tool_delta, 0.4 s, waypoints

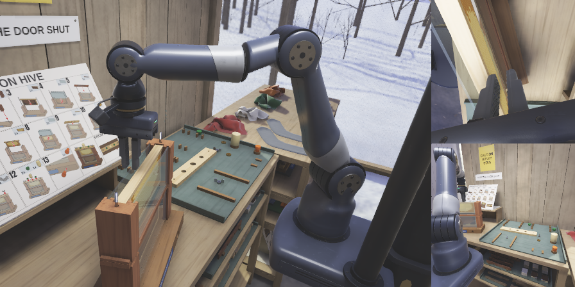R -159 344 585, 0 100 0, -99 0 12, 12. Base. Camera 639, 4 43 90, 100 -9 0

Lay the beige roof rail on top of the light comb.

R470497453500500504540
